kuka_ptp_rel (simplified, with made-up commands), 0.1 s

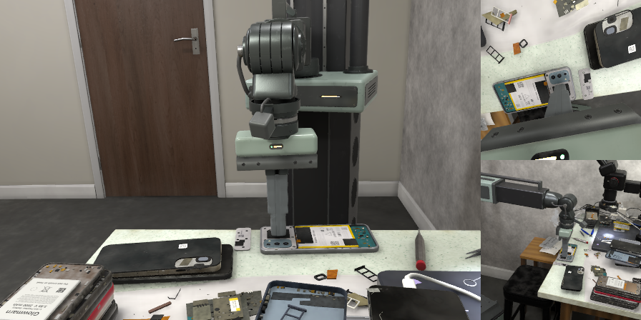R joints -15 204 0 -90 -7, 749 194 25, 0 0 -100, 38 -93 0, 0. Torso joints 586. Camera 1273 392 303, -86 -42 -29, -42 91 -5

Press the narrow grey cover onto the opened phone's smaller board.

GRIP(0.1)
